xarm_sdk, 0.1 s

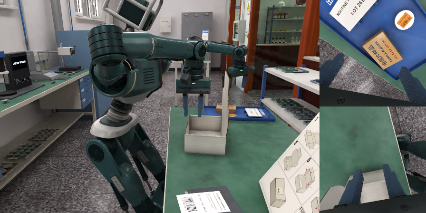R 353 -222 210, 0 0 -100, -99 -15 0, 36. L 464 450 161, -8 15 -99, -75 -66 -4, 98. Base. Camera 513 -998 478, -32 90 -30, 94 33 -2
right.set_servo_cartesian([352.9, -222.0, 210.0, -179.9, 0.2, -81.2])
right.set_gripper_position(274)
left.set_servo_cartesian([464.3, 450.1, 160.6, -177.5, 9.4, -48.3])
left.set_gripper_position(756)
base.move(0.0, 0.0, 0.0)

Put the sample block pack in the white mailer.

right.set_servo_cartesian([353.2, -222.0, 209.7, -179.9, 0.2, -81.2])
left.set_servo_cartesian([455.8, 451.0, 148.6, -177.4, 7.9, -39.3])
base.move(0.0, 0.1, 0.0)
